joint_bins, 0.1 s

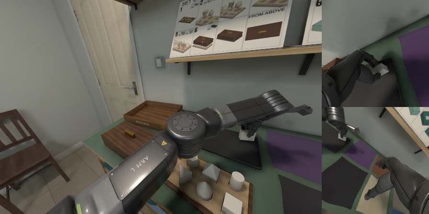R joints 140 65 -82 105 -86 101 -139, 441 -320 284, 0 0 -100, 100 0 0, 96, tips 15 -12 123, 21 106 124, 4 106 125, -13 107 122, -28 104 102. L joints 109 -11 -96 33 68 -77 66, 713 -33 62, 0 0 -100, -95 -32 -1, 17, tips 15 -30 124, 24 -62 125, 7 -62 125, -10 -41 57, -21 -40 52. Torso joints 176. Base. Head 34 17. Camera 163 50 429, 72 54 -43, 56 -82 -10

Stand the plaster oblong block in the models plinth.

128 128 128 128 128 128 128 255 128 128 128 128 128 128 128 128 128 128 128 128 128 128 128 130 127 130 126 129 126 126 6 128 128 128 128 128 128 128 128 128 128 128 128 128 128 128 128 128 128 128 128 128
